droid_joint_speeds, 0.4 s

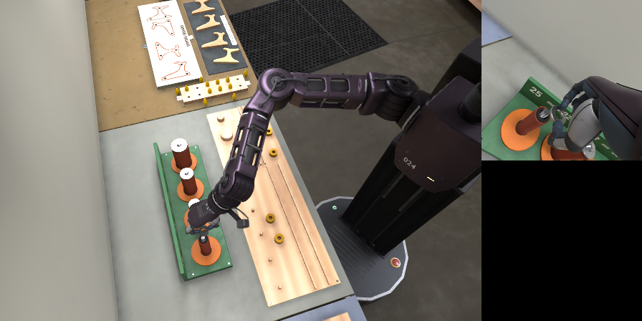R joints 97 48 -112 83 60 -58 76, 622 -283 156, 2 2 -100, 90 -43 1, 12, tips 14 22 91, 16 56 93, 5 38 53, -8 36 47, -18 35 43. Torso joints 694. Base. Camera 761 17 1028, -35 -39 -85, -75 66 1

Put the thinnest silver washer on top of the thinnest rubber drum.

[-0.03, -0.09, 0.03, -0.13, 0.04, 0.01, -0.04, 1.00, 0.000, 0.000, 0.000, 0.000, 0.000, 0.000, 0.000, 0.000, 0.000, 0.000, 0.000, 0.000, 0.000, 0.000, 0.000, 0.000, 0.000, 0.000, 0.000]
